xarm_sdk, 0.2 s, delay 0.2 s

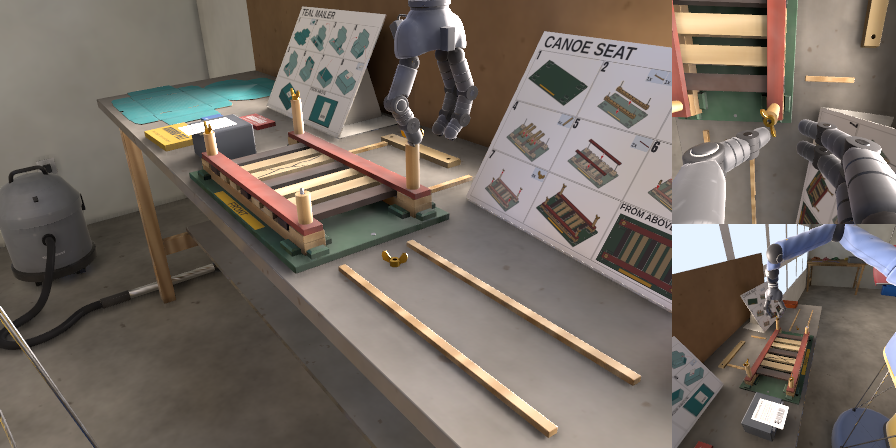R 804 -258 974, 0 0 -100, 100 -2 0, 35, tips 0 -30 177, 15 28 178, -15 28 178. Base. Camera 256 -957 1244, 42 80 -43, 86 -50 -8
arm.set_servo_cartesian([804.4, -258.5, 973.8, -179.8, 0.0, 88.7])
arm.set_gripper_position(196)
arm.move_thumb(0.0, -29.7, 176.6)
arm.move_index(15.2, 28.0, 178.2)
arm.move_middle(-15.2, 28.0, 178.0)
base.move(0.0, 0.0, 0.0)

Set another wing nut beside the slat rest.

arm.set_servo_cartesian([790.3, -256.9, 972.9, -179.8, 0.0, 88.7])
arm.set_gripper_position(199)
arm.move_thumb(0.0, -29.3, 176.8)
arm.move_index(15.2, 28.3, 178.3)
arm.move_middle(-15.2, 27.5, 178.0)
base.move(-0.1, 0.0, 0.0)
